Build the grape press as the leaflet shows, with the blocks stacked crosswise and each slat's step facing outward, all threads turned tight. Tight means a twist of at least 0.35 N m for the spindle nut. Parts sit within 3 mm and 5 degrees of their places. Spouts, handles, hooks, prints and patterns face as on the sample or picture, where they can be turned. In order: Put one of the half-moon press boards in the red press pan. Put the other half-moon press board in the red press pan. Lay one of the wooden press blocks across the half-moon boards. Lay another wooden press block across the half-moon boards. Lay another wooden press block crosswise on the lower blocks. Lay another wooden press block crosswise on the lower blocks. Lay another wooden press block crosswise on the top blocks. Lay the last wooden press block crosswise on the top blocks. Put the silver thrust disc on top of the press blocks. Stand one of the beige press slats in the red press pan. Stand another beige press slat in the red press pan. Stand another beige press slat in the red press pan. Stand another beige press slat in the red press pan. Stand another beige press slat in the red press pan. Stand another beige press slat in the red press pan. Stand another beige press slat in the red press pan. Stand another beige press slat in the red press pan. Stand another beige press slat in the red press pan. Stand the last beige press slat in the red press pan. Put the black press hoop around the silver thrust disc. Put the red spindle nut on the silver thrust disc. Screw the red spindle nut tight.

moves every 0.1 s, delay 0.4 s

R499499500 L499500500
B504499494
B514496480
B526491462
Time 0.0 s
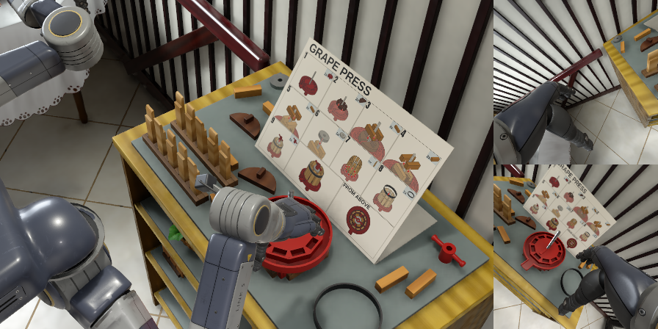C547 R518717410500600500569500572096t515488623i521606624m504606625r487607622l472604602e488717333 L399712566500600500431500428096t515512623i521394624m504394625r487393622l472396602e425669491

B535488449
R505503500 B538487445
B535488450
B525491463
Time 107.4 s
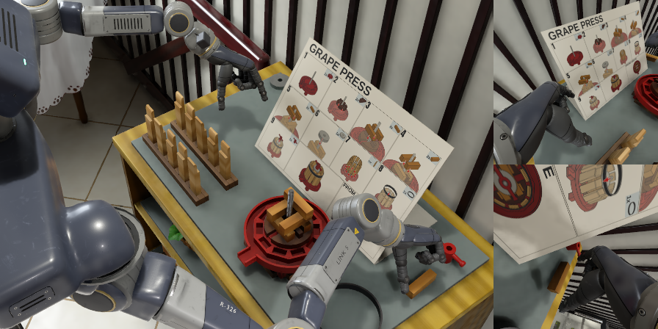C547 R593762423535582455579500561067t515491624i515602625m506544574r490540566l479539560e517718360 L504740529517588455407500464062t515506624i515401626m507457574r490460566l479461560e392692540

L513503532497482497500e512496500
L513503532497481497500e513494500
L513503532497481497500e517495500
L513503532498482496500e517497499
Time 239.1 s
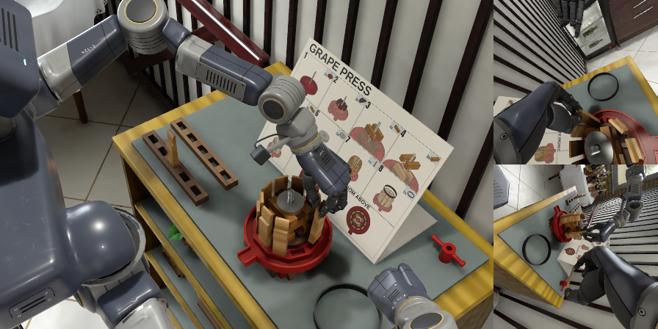C547 R567719380547582533442500581029t515516625i515577625m506543574r490541566l479539560e493695316 L540731439500600500421500561002t513463624i521447626m504446625r490457556l478458551e457667500

L496500501
hold
hold
hold
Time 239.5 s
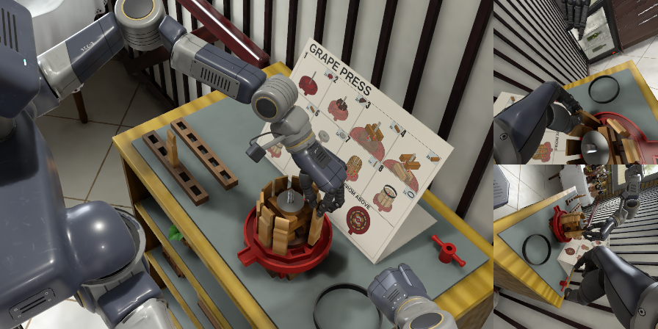C547 R567719381547582533442500581029t515516625i515577625m506543574r490541566l479539560e493695316 L539731440503600493419507558002t513463624i521447626m504446625r490457556l478458551e454668505

L498501501
L498502501
L498503500
L498503500
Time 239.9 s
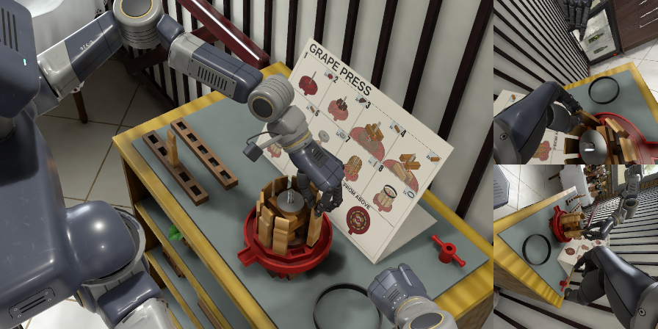C547 R567719380547582533442500581029t515516625i515577625m506543574r490541566l479539560e493695316 L538731440503600492419507558002t513463624i521447626m504446625r490457556l478458551e454668506

L498503500
L499503500
hold
hold
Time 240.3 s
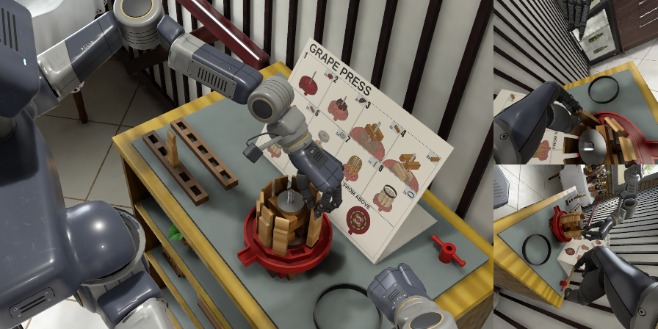C547 R567719380547582533442500581029t515516625i515577625m506543574r490541566l479539560e493695316 L538732440503600492419507558002t513463624i521447626m504446625r490457556l478458551e454669506

hold
L498503500
L498506500
L498508501
